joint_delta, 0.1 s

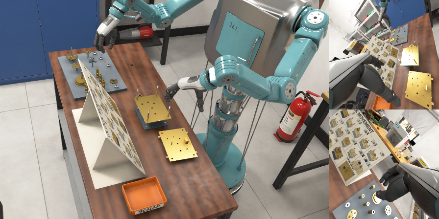R joints 39 27 -4 95 27 -91 6, 557 -346 1087, 0 0 -100, 100 0 0, 24, tips 15 27 125, 24 67 125, 6 66 125. L joints 59 16 -27 76 60 -92 -34, 559 122 1125, 0 0 -100, -42 91 0, 96, tips 15 12 123, 21 -106 124, 4 -106 125. Torso joints 432. Base. Camera 1267 646 1892, -55 -48 -68, -73 67 12

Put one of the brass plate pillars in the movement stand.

R504505501513505490506499t500500500i500500499m500500500 L504505501518504493511500 T475 B500500500
